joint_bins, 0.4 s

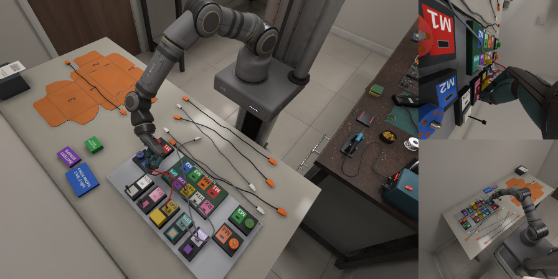R joints 18 57 6 80 -107 -57 -7, 618 28 65, 71 23 -67, -26 96 5, 0, tips 13 33 105, 14 42 105, 6 38 53. Torso joints 578. Base. Camera 747 357 696, -45 -36 -82, -67 74 5

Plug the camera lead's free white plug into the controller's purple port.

124 144 126 104 126 126 137 0 128 128 128 128 128 128 128 128 128 128 128 128 128
